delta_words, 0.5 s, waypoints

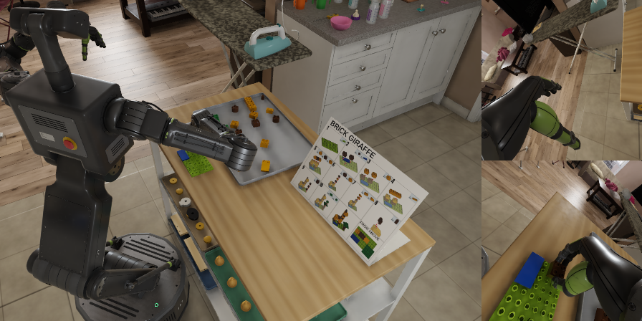R -204 1034 1192, 0 100 1, -46 -1 89, 26, tips 15 27 124, 24 67 125, 7 68 125, -10 43 56, -22 42 51. L -599 735 1427, 0 100 0, -37 0 -93, 96, tips 15 12 123, 21 -106 124, 4 -106 125, -13 -107 122, -28 -104 102. Base. Camera 1070, 0 69 73, 100 0 0

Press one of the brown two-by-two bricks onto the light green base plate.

R right 1 down 4 away 1 tipnear 1 cw 1 tipleft 1 close 15t503530489i498483495m499485494r500500500l501499501 L right 0 tipaway 0 B500500500
